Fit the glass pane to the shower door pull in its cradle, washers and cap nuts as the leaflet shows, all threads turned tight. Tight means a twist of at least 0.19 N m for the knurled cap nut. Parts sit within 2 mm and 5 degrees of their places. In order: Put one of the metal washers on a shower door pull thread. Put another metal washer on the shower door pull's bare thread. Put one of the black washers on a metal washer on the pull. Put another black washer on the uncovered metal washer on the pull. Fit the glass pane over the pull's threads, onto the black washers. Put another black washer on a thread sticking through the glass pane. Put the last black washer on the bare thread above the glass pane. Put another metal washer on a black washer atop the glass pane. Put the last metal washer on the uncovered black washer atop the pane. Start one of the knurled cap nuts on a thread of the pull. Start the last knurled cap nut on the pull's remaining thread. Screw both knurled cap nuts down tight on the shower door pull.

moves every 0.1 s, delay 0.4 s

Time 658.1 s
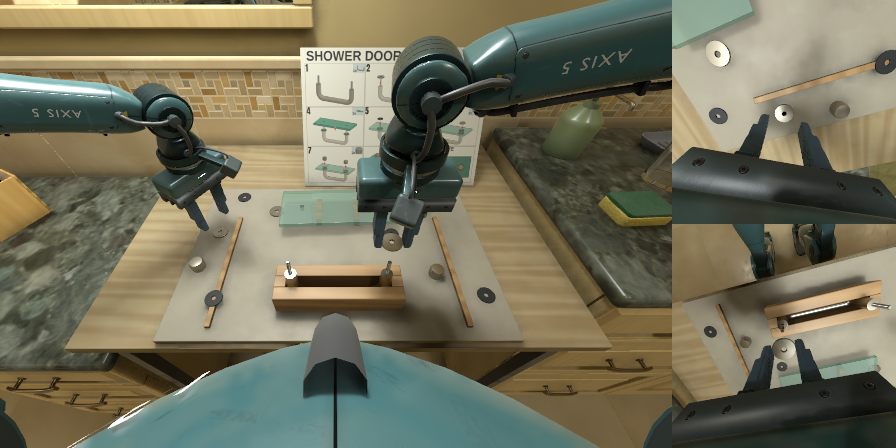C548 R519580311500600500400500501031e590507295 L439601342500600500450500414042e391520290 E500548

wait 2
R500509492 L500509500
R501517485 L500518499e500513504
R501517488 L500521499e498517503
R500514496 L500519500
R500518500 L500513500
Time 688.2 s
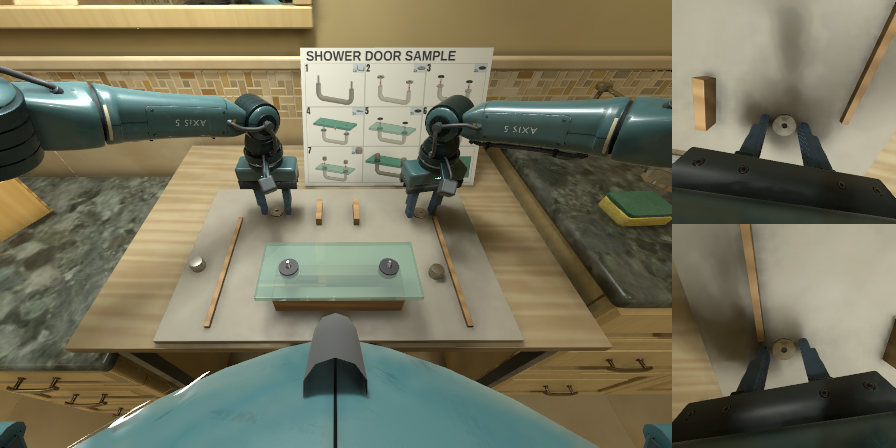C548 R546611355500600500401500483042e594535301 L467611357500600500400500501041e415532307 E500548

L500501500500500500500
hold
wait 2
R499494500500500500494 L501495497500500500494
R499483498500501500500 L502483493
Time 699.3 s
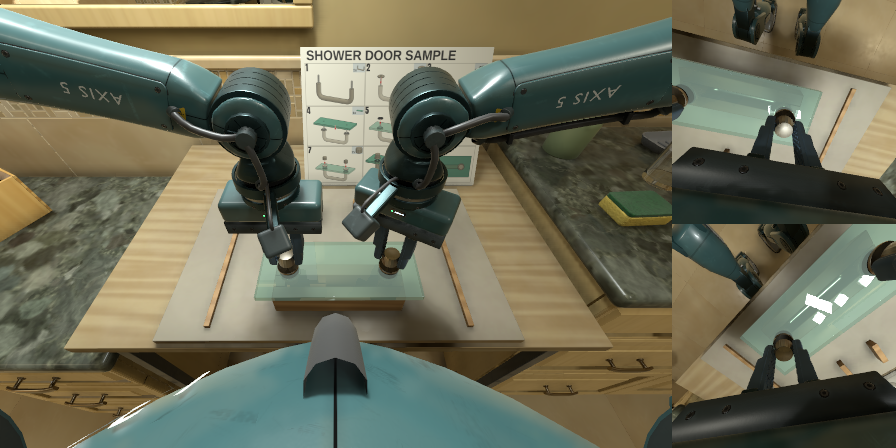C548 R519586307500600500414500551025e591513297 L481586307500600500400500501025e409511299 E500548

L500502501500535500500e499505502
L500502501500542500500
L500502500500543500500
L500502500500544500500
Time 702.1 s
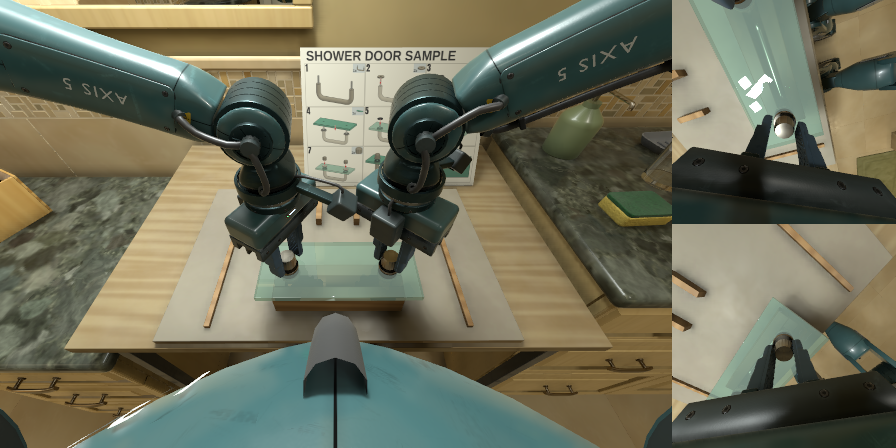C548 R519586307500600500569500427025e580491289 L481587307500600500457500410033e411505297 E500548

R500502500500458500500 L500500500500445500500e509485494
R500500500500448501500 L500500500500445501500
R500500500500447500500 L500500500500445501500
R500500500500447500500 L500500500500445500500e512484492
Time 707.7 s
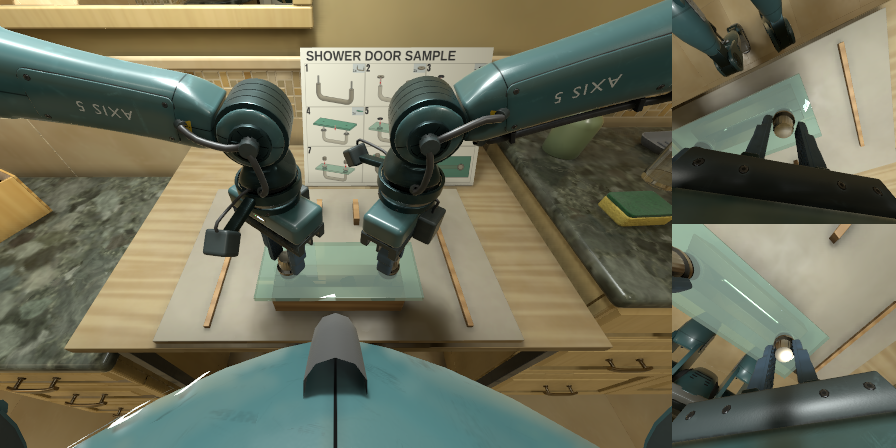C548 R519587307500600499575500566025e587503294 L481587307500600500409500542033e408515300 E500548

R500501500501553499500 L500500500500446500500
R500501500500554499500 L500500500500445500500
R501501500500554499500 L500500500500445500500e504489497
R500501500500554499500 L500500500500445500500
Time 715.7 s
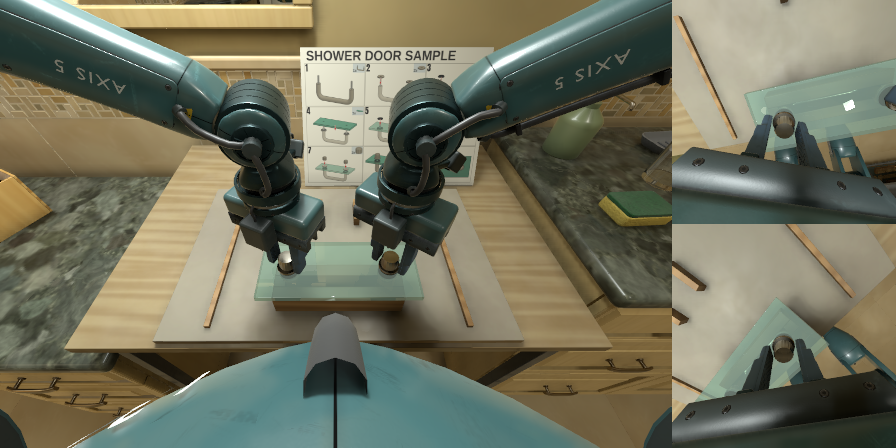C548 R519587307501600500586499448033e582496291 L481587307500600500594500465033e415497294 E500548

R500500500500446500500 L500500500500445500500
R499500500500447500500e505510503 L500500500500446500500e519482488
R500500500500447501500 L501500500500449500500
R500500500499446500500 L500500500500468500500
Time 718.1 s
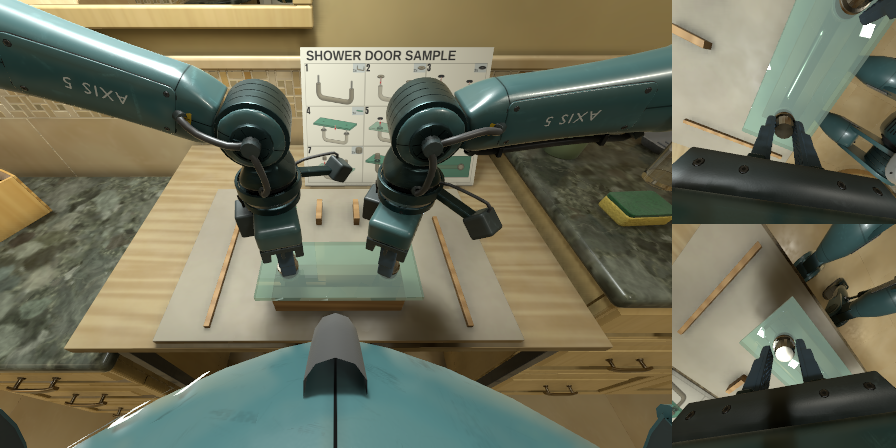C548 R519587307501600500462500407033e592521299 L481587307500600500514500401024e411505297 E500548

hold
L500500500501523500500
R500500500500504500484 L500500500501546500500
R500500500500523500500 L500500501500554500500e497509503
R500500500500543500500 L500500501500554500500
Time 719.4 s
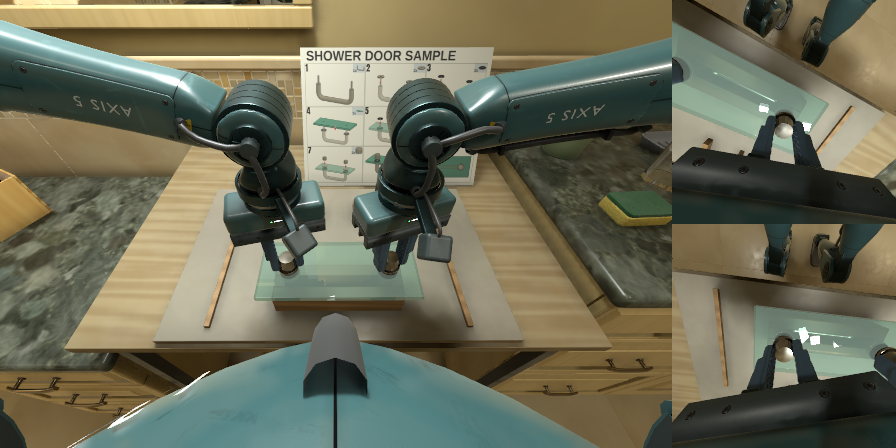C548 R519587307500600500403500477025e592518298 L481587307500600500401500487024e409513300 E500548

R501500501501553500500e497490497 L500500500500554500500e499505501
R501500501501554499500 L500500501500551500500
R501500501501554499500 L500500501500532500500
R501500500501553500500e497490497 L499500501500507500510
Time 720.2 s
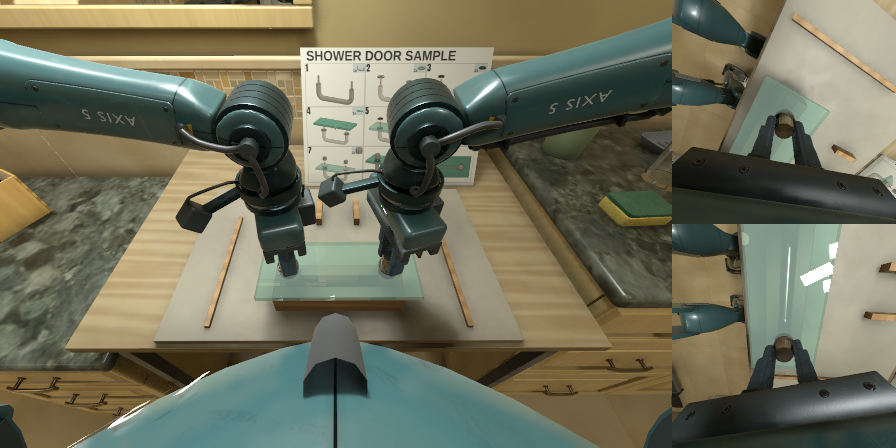C548 R519587307500600500493500600025e590510296 L481588307501600500471501596026e407520301 E500548

R501500500500553499500 L500500500500446500500
R501500500501554499500 L500500500500445500500e503490498
R501500500501554499500 L501500500500445500500
R501500500500554499500e491485495 L500500500500445500500
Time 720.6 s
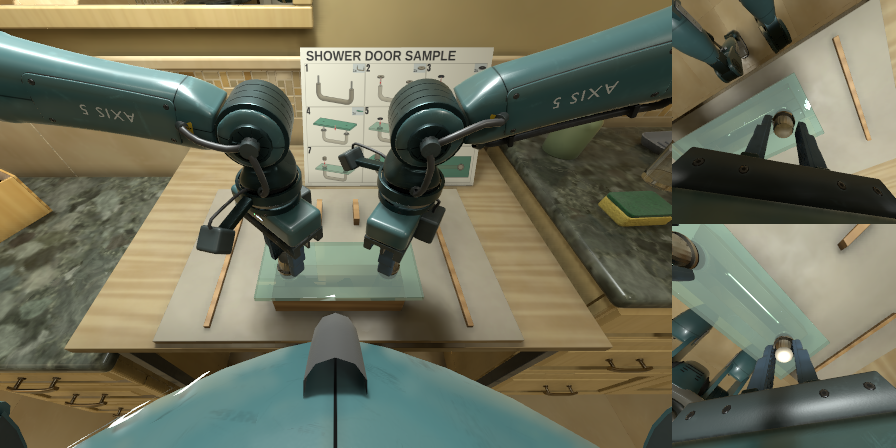C548 R519587307500600500560500580025e589507296 L481587307500600500420500560033e408517301 E500548

R500500500500554499500 L500500500500445500500
R500500500500553499500 L500500500500445500500e503489497
R500501500500554499500 L500500500500445500500
R501501500500554499500 L500500500500446500500
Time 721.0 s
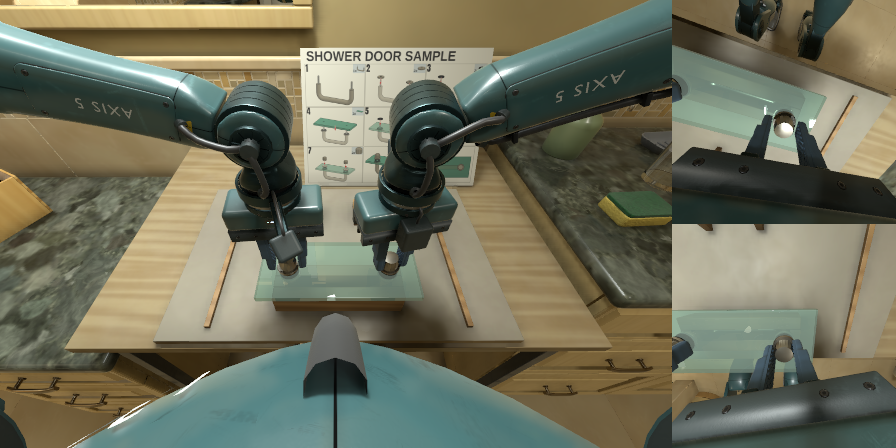C548 R519587307500600500600500501025e585500293 L481588307500600500404500471033e409513300 E500548

R500501500500553499500 L500500500500446500500e505489497
R500501500500549499500 L500500500500446501500
R500501500500531499500 L500500500500445501500
R500500500500507499510 L500500500500445500500e505488495
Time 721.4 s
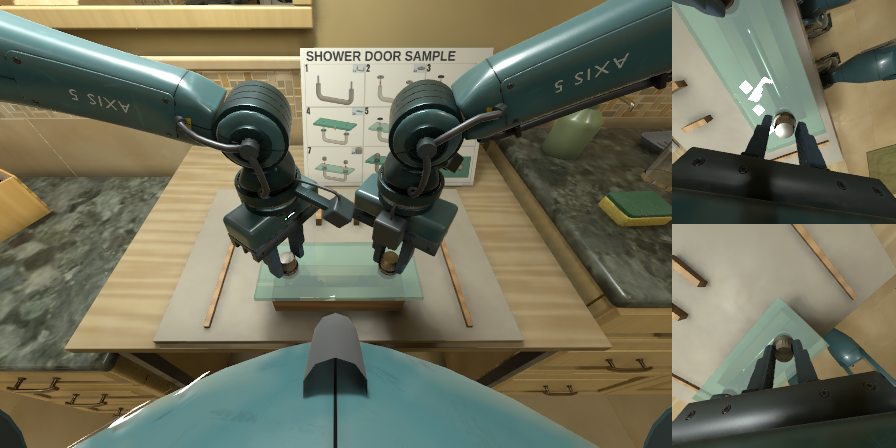C548 R519587307500600500576500435025e582496292 L481588307500600500448500415033e409510299 E500548

R500500500500479500508 L500500500500445500500
R500500500500457501500e509511505 L500499500501446500500
R501500500500448500500 L500499500501445500500
R500500500500446500500 L500500500500445500500
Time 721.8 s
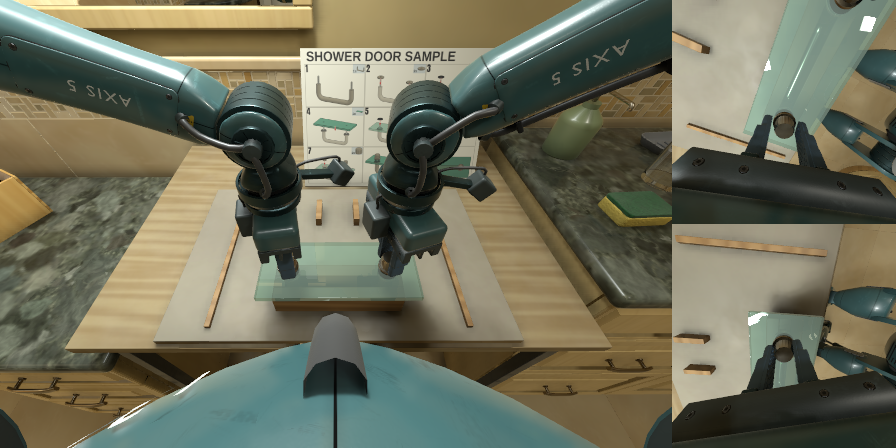C548 R519587307501600500529500404025e579491289 L481588307500600500528500404033e412506298 E500548

R500500500499446500500 L500500500499445500500e510487495
R500500501500446500500 L500500500500445500500
R500500500500447501500 L500500500500445501500
R500500500500446500500e506511504 L500500500500445501500
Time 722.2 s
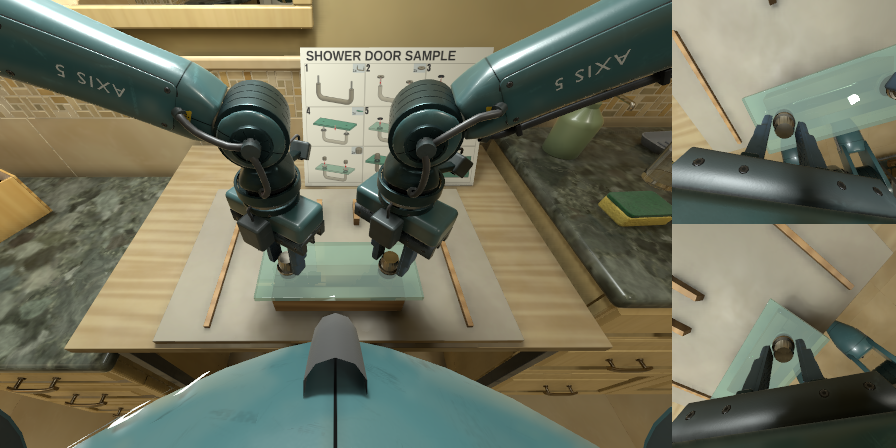C548 R519587307501600500580500439033e582494291 L481587307500600500590500456033e414500295 E500548

R500500500500446500500 L500500500500445500500
R500500500499447500500 L500500500500446500500e515482489
R500501500499447500500 L500500500500446500500
R500500500500446501500e504508502 L501500500500449501500
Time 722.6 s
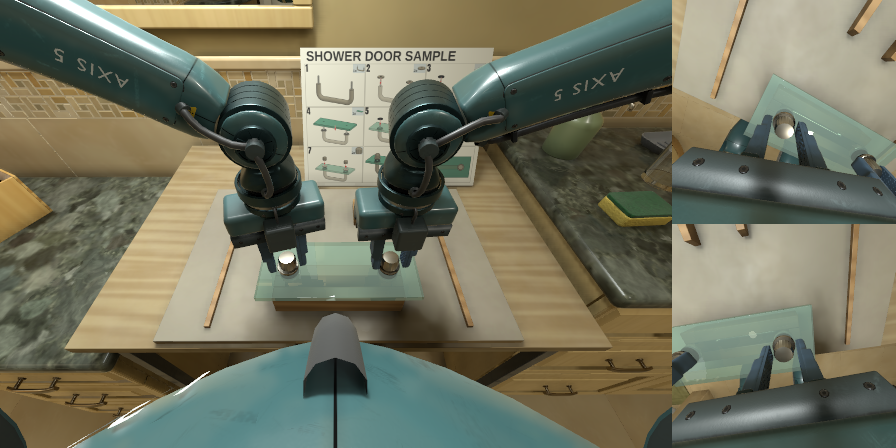C548 R519587307500600500599500517033e586501294 L481588307500600500593500537033e418494293 E500548

R500500500500446501500 L500500500500468500500
R500500500500446500500 L500499500500492500483
R500500500500447500500 L500500499500522500500
R500500500499446500500e503508502 L500500500500545500500
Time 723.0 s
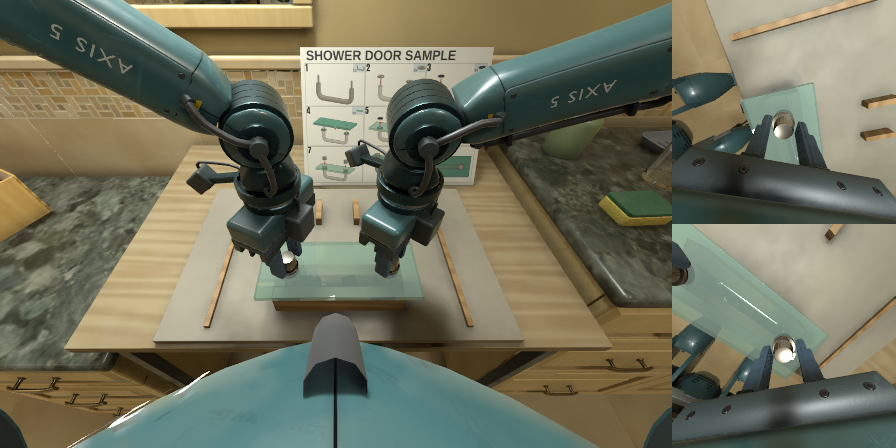C548 R519587307501600500556500583033e588506296 L481587307500600500536500593033e425486288 E500548

R500500500499446500500 L500501500500554500500
R499500500500446500500 L500501500500555500500
R500500500500447500500e502507502 L500501500500555500500
R500500500499446500500 L500501500499555500500
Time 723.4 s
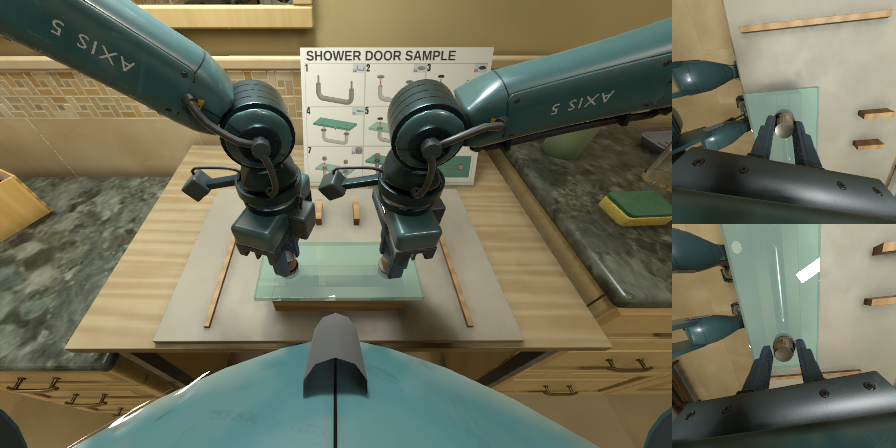C548 R519587307500600500478500597033e590511297 L481587307500600500541500591025e426485287 E500548

R500500500499447500500 L500501500499554500500
R500501500500447501500e502507501 L500501500500555500500e491514507
R500500500500446501500 L500501500500555500500
R500500500500446500500 L500501501500555500500
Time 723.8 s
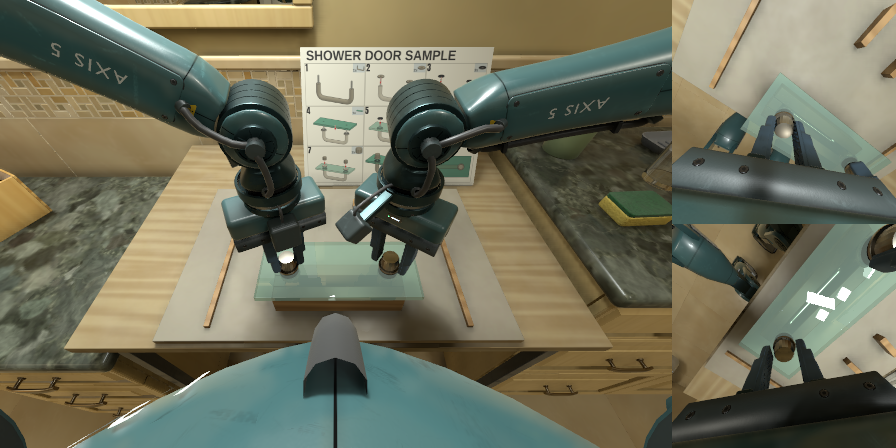C548 R519587307501600500414501550033e591514298 L481587307500600500595500531025e419492292 E500548

R500500501500446500500e500505501 L500501501500555500500
R500500500499446500500 L500501500500555500500e495511504
R501500500499446500500 L500501500500555500500
R500500500500450500500 L500501501500551500500
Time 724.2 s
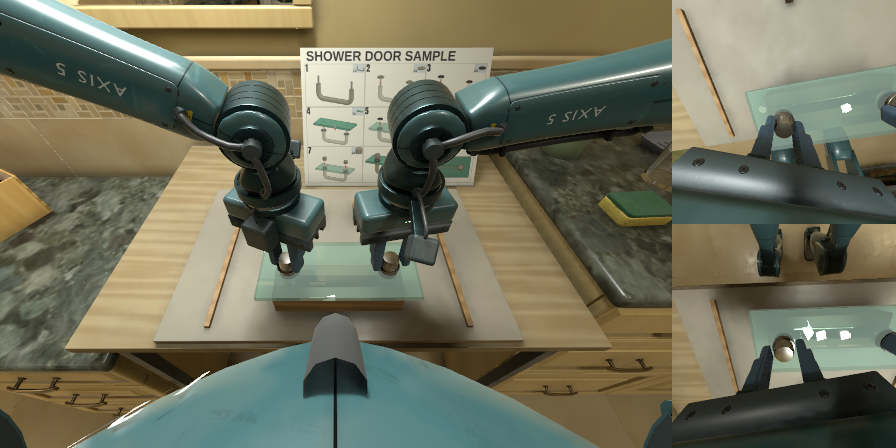C548 R519587307500600500407500462033e592519298 L481587307501600500582499442025e413501296 E500548

R500500500500469500500 L500501501500532501500
hold
L500501500500502500500
hold
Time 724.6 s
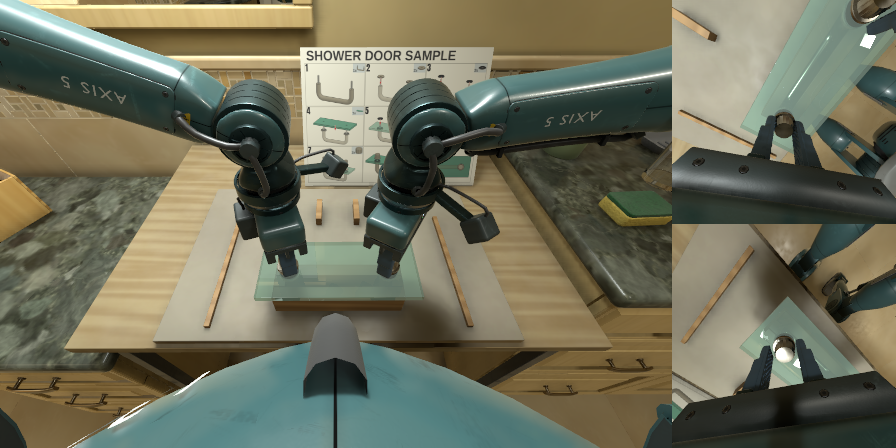C548 R519587307500600500455500411033e593520299 L481587307501600500523500403025e411505297 E500548

hold
L500501500500522500500e499502501
R500500500500503500480 L500501500500546500500
R500500500500522500500 L500501500500554500500
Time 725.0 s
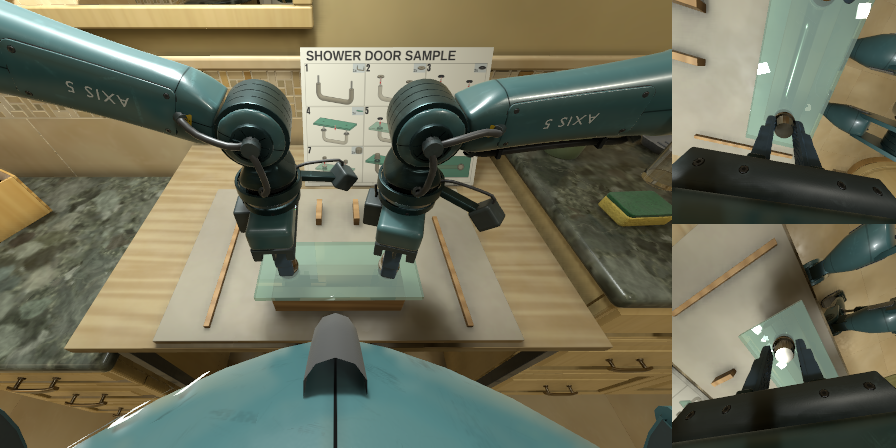C548 R519587307501600500471500404033e593522299 L481587307500600500504500400025e411507298 E500548

R500500500501543500500e498493499 L500501501500555500500e497509503
R500500501501552500500 L500501500500555500500
R500500501500554500500 L500501500500555500500
R500500501500554499500e497491499 L500501500500555500500e497508502
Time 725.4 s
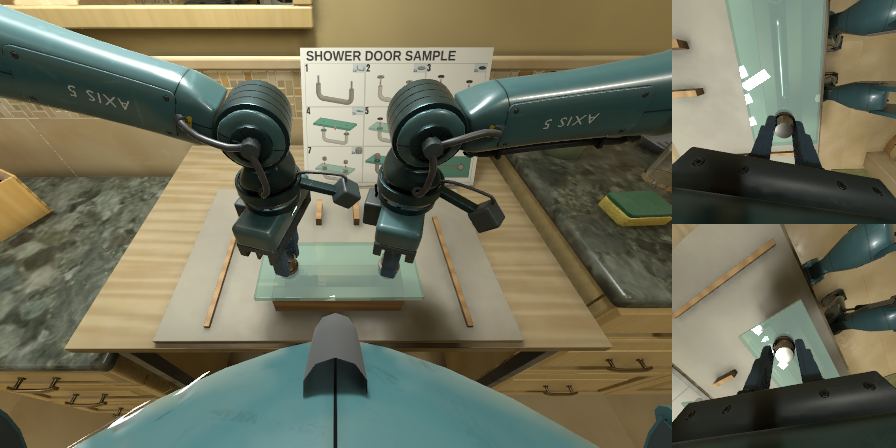C548 R519587307501600500465500406027e593522299 L481588307500600500461500408025e410508298 E500548

R500500501501554499500 L500501500500555500500
R500500501501554500500 L500501500500555500500
R500500501501554500500e498492498 L500501500500555500500e499507501
R501500501501554499500 L500501500500555500500
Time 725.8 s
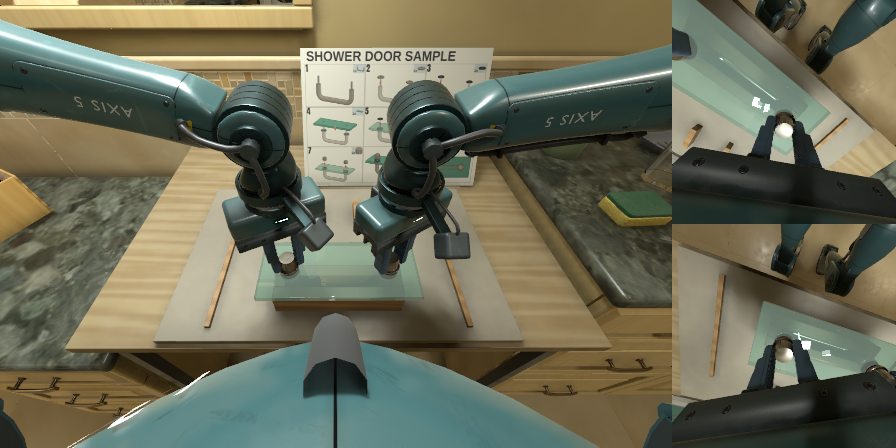C548 R519588306500600500406500467025e592518298 L481588307500600500403500477025e408514300 E500548

R501500501501554499500 L500501500500555500500
R501500501501554499500e498490498 L500501501500555500500e499506502
R501500501501554499500 L499501501500551500500
R501500501501553500500 L499501500500531501500
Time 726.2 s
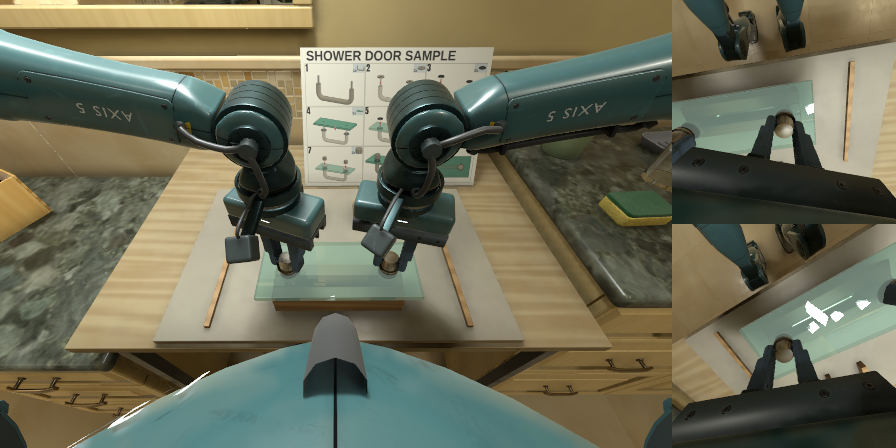C548 R519587306500600500407500537025e591516298 L481587307501600500412501548025e408516300 E500548

R501500501501554500500e497488496 L499501501500507501510
R501500501501554499500 L500501501500480501509
R501500500501554499500 L500501500500459501500e502493499
R501500500501554499500 L500500500500451500500
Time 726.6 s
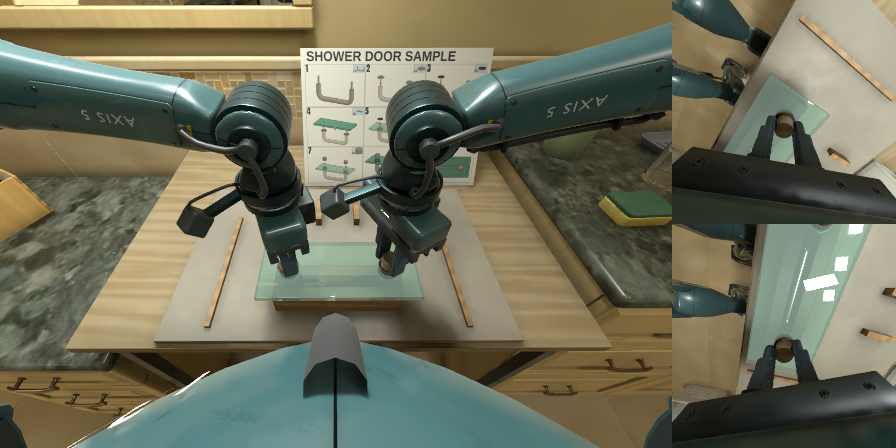C548 R518588307500600500463500593025e590513297 L481588307501600500469501595025e407520301 E500548

R501500500501553499500 L500499500501449500500
R501500500500554499500e495488496 L500500500501448500500e502491499
R501500500500554499500 L500500500500449500500
R501500500500554499500 L500499500500450500500
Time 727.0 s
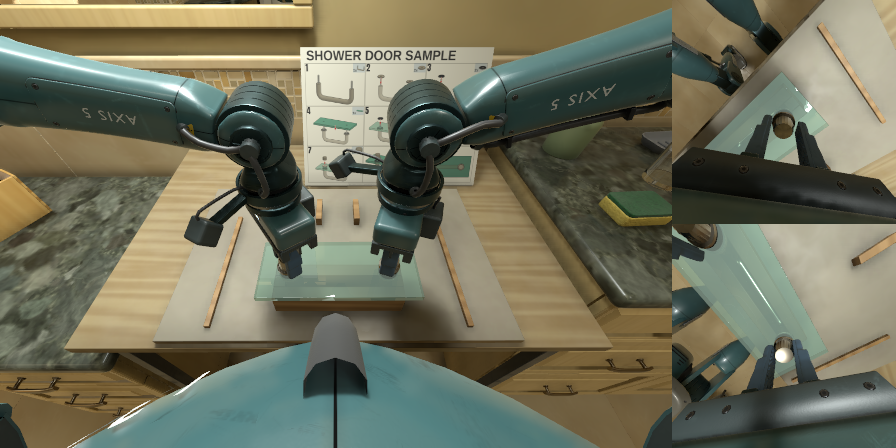C548 R518587307500600500551500586025e588507296 L481588307500600500430501571034e407518301 E500548

R501500500500553499500 L500500500500449500500e503492498
R501500500500553499500e491485495 L500500500500449500500
R501500500500554499500 L500500500500449500500
R500500500500555499500 L500500500500449500500
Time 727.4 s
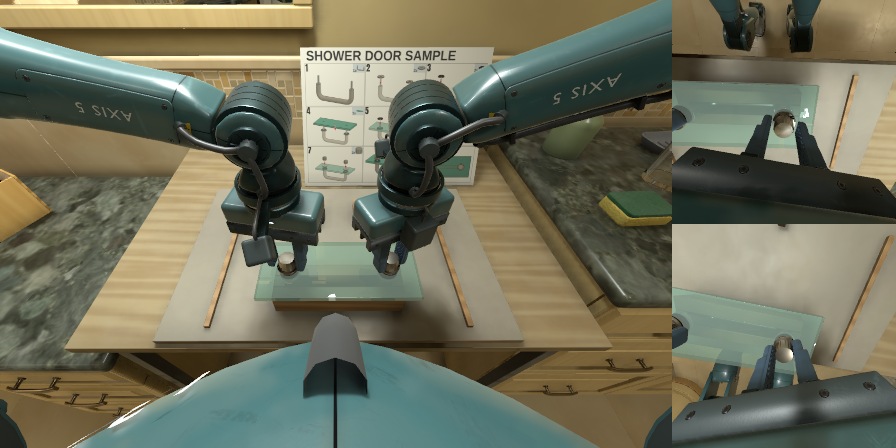C548 R519587307500600500595500531025e587504295 L481588307501600500401501511034e408516300 E500548

R500500500500555499500 L501500500500449500500e504491498
R499500500500555499500 L500500500500449500500
R499500500500552499500 L500500500500449500500
R500500500500533499500 L500500500500449500500e504489497
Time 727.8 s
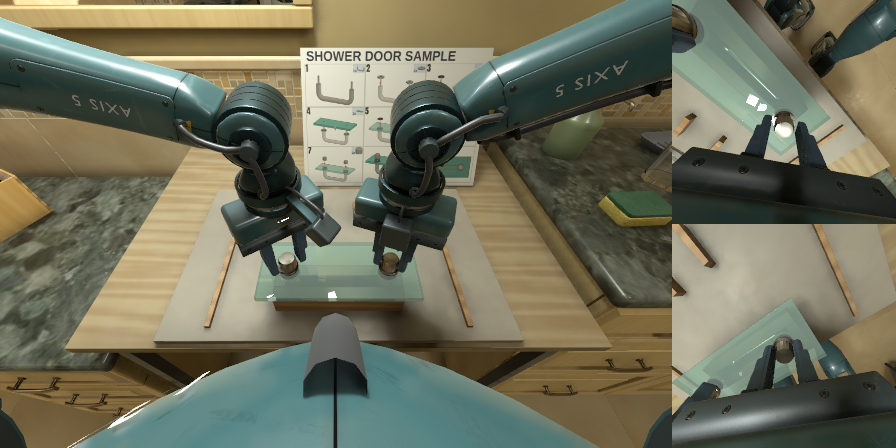C548 R519588307500600500583500444025e583497292 L481588307500600500428500431034e409512299 E500548

R500500500500512500500 L500500500500449500500
L500500500500449500500
L500500500500453500500e505489496
R500500501500501500500 L500500500500471500500
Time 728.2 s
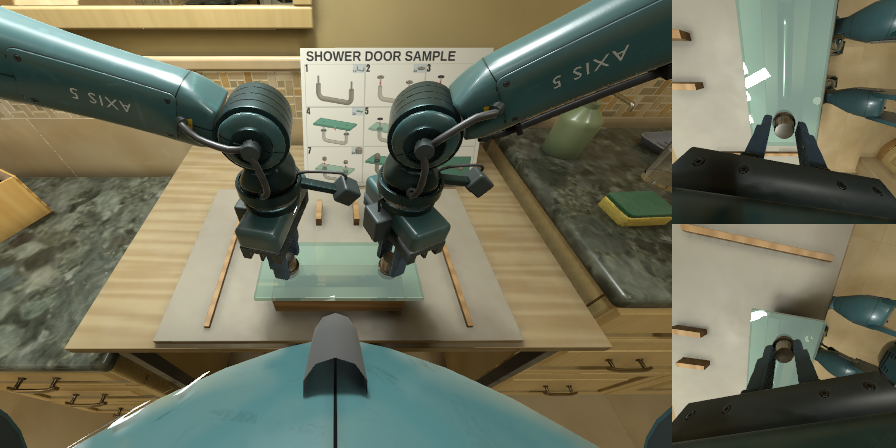C548 R519588307501600500533500406025e580492290 L481588307500600500487500401034e410509299 E500548

L500500500500493500479
L500500500500521500500
R500500500500498500510 L500500500500543500500
R500500500500482500509 L500500500500552500500
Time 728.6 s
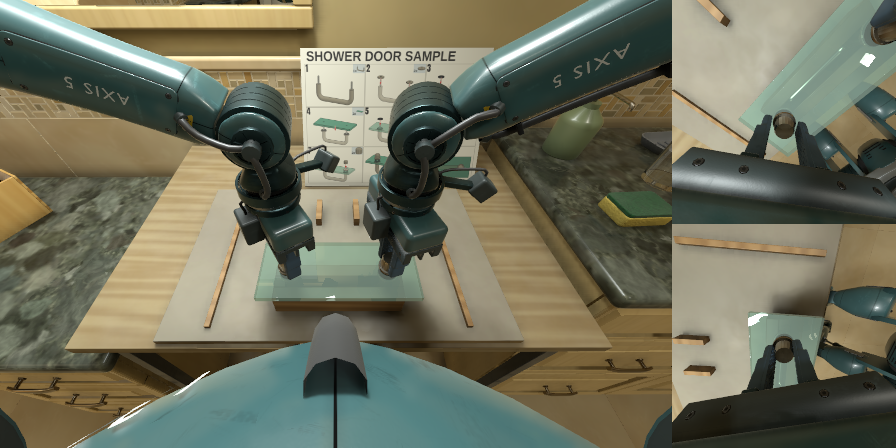C548 R519588307500600500529500404024e579492290 L481588307500600500557500417034e412503297 E500548

R500500500500464500500 L500500500500554500500e496509503
R500501500500456500500 L500500500500554500500
R500500500500455500500 L500500500500554500500
R500500500500456500500e506509503 L500500500500554500500e498508502
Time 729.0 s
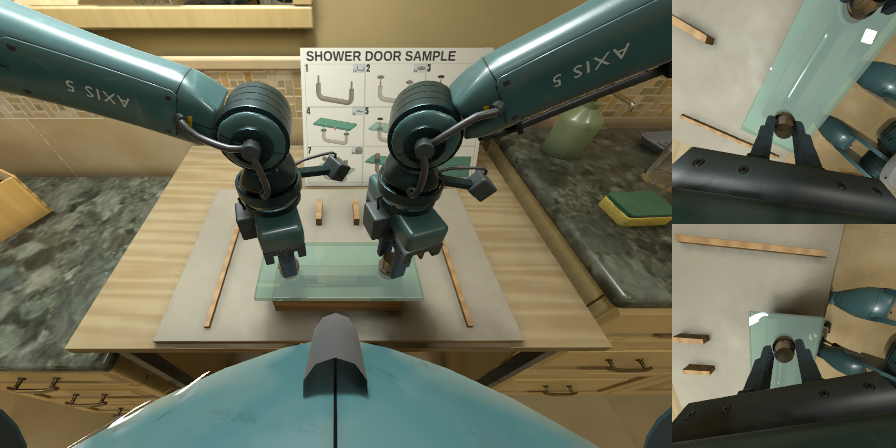C548 R519588307500600500534500406034e579492290 L481588307501600500518500402025e411506297 E500548

R500500500500456500500 L500500500500554500500
R500500500499455500500 L500500501500554500500
R500500500499458501500 L500500501500555500500e497507502
R500500500500474501500 L500500500500555500500
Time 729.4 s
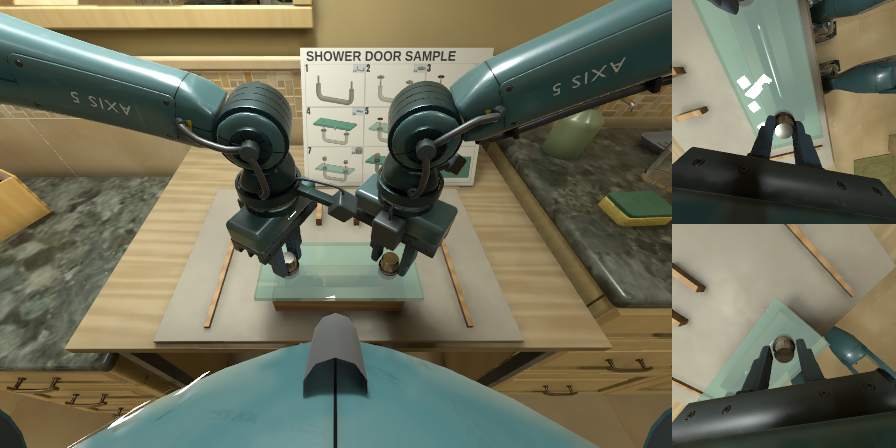C548 R519588307501600500584499446033e583497292 L481588306501600500441500419025e409510299 E500548

R500500500500494500479 L500500499500551500500
R500500500500517500500 L500500499500533500500
R500501500500532500500
R501500500500525499500
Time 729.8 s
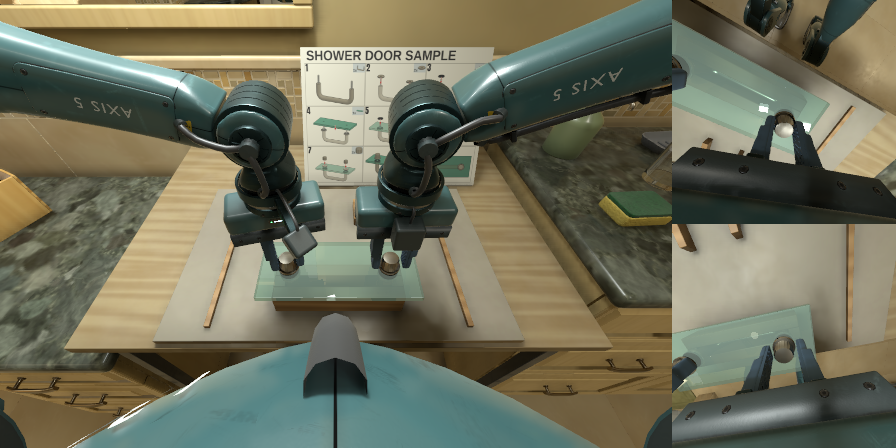C548 R519587307500600500600500506033e586501294 L481588307500600500401500486026e408514300 E500548

hold
hold
hold
R500500500500502500517 L500501500500501500517
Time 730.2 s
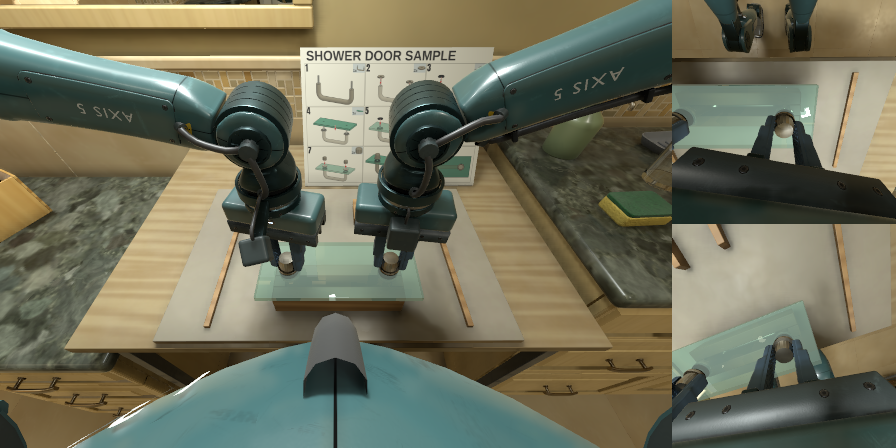C548 R519588307500600500598500481025e586501294 L481588307501600500403500524025e408516300 E500548

hold
L500500500
hold
hold
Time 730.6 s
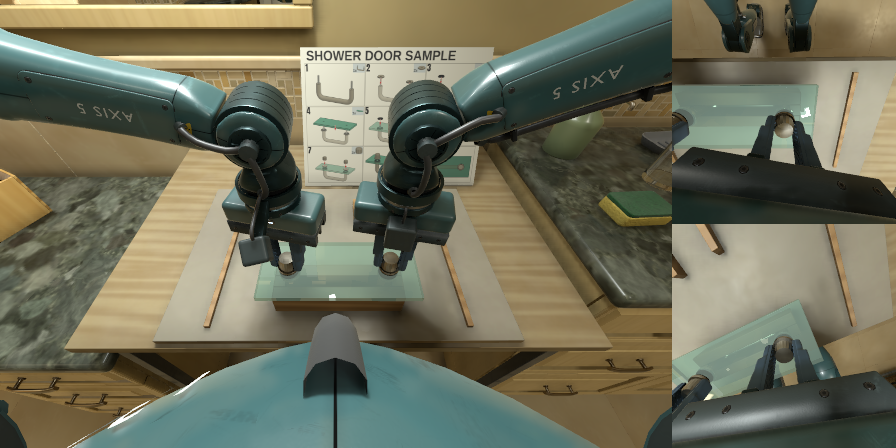C548 R519588307501600500597499477025e585500293 L481588307500600500403500524026e408516300 E500548

hold
R501493500e500494496 L499492500
R502480500 L497479500
R509467500 L491468500
R520459500 L480460500e480484481
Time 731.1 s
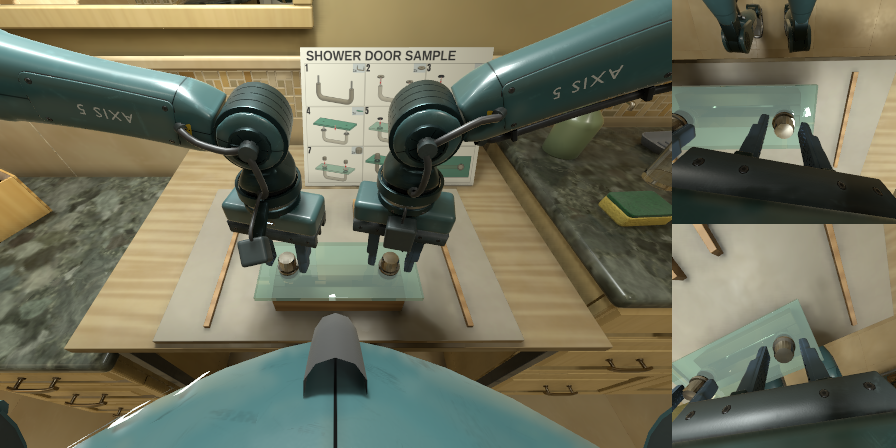C548 R519588307500600500597499476042e585500293 L481588307500600500403500525042e408516300 E500548

R526462500 L474462500e476486478
R525472500 L474472500e478493480
R519484500 L481484500e484497486
R509494500 L492494500
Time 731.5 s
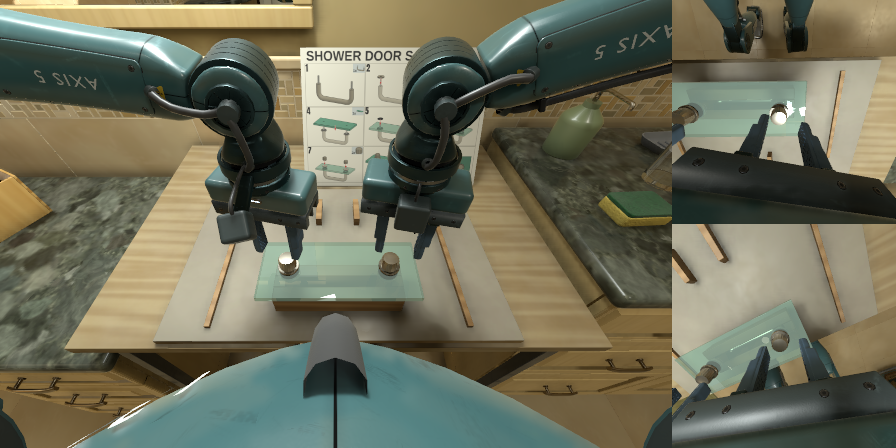C548 R522577307500600500597500476042e588497289 L478577307501600500403501525042e405513298 E500548

hold
hold
hold
L500500500
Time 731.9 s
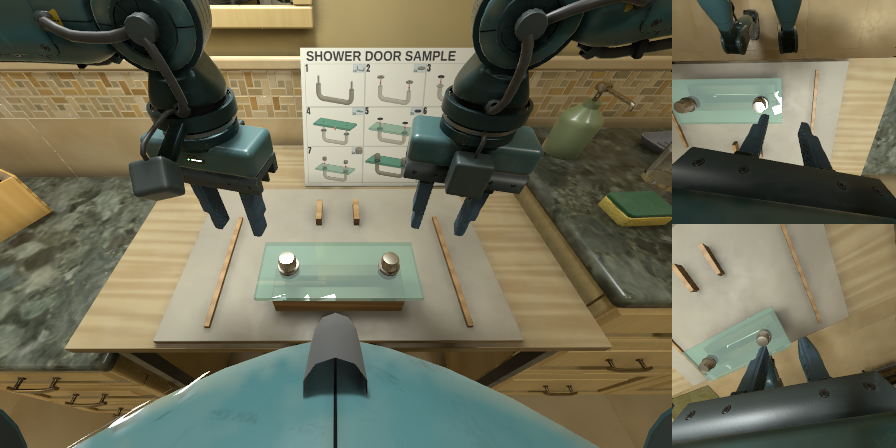C548 R531566307500600500597500476042e599495280 L469567307501600501403501525042e395509289 E500548

hold
hold
hold
hold
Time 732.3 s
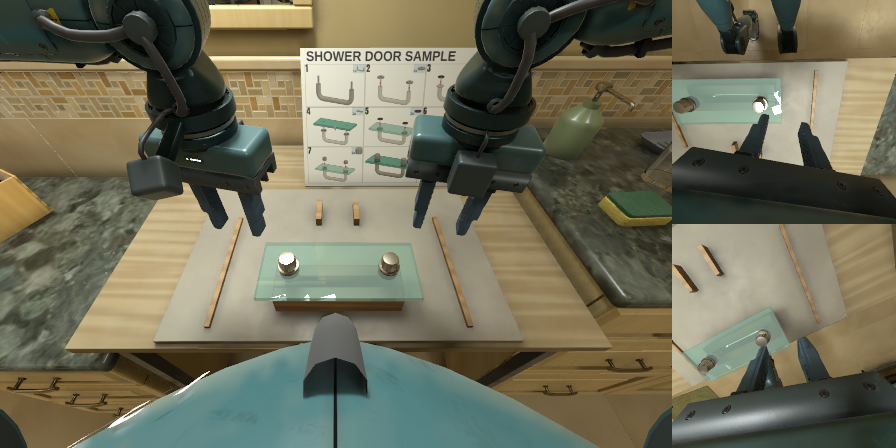C548 R531566306500600500597499476042e599495280 L469567307501600500403500525042e395509289 E500548

hold
hold
hold
hold
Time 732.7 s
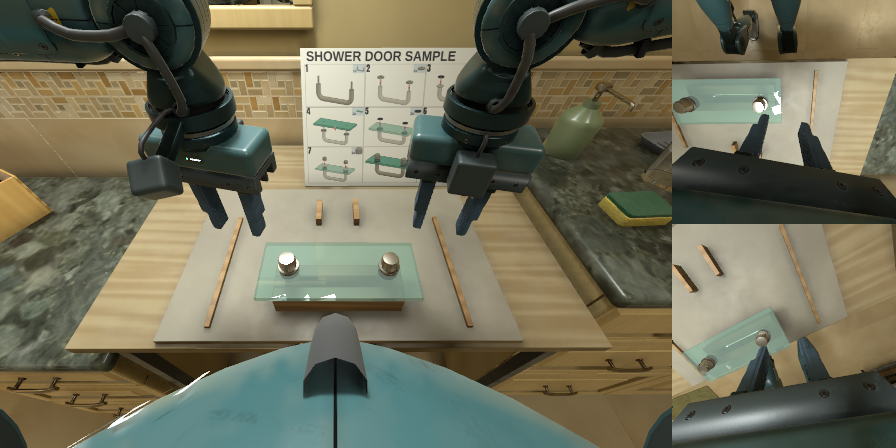C548 R531567307500600500597499476042e599495280 L469567307500600500403500525042e395509289 E500548

done
